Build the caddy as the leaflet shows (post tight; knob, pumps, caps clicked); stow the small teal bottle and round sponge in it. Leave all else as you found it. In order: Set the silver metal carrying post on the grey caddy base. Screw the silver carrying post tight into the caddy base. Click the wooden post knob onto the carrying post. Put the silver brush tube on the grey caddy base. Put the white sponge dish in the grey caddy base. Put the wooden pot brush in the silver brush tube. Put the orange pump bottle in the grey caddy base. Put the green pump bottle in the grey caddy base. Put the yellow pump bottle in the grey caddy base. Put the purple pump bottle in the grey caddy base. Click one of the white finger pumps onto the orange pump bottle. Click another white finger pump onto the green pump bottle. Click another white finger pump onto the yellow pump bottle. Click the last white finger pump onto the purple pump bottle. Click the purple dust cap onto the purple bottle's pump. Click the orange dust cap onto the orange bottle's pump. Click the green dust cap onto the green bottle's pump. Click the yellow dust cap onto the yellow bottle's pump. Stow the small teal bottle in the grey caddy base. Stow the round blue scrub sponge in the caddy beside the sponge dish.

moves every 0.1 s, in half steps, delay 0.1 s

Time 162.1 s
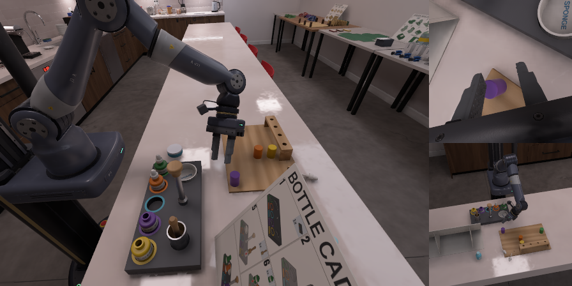C539 R500605357485584448427526563041e440506380

R575512487528508475500
R577512486528508475500
R579512486528508475500
R579512486530510476500
R577512486531510478500
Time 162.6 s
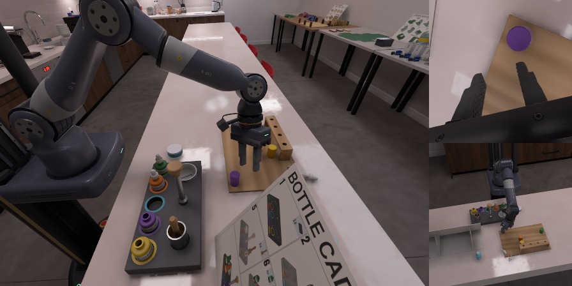C539 R521608354503596472437523574041e445511372

R577510486531508478500
R577510486533508478500
R577508486533510480500
R577510488533510480500
R573514489531508482500
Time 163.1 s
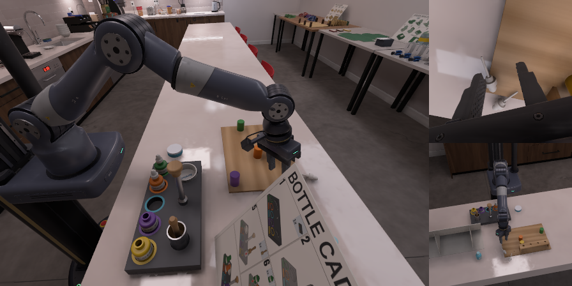C539 R543611350520598500448511585041e452522362

R561524491526508485500
R546534496521506490500
R525524502511502494500
R506508501
hold
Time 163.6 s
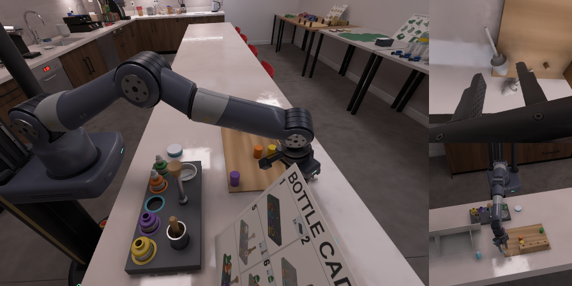C539 R556617348530594516452500588041e458538355

hold
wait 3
R498498502
hold
hold
hold
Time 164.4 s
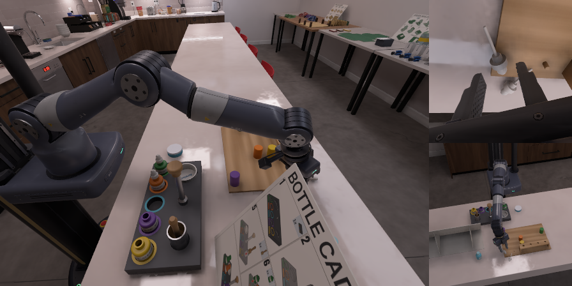C539 R556617349530594516452500588041e458538355

R496510499
R496524499
R498532500
R500530502
R500518502
